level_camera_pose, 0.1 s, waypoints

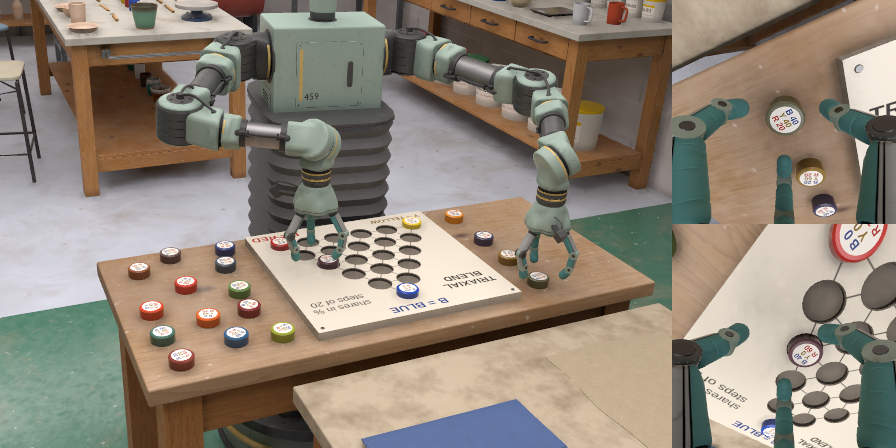R -16 790 1585, 0 100 0, 77 0 63, 77, tips 0 -47 146, 40 23 146, -40 23 146. L 460 812 1579, 0 100 0, -84 0 -54, 79, tips 0 48 147, 41 -23 146, -41 -23 146. Base. Camera 853, 2 42 91, 100 -4 0
R496697646500600500577500563077t500500500i500500500m500500500 L615703645500600500416500446079t500500500i500500500m500500500 B500500500

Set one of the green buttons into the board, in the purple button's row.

R478696636500600500577500564077t500499500i501500500m499500500 L615703645500600500415500447079
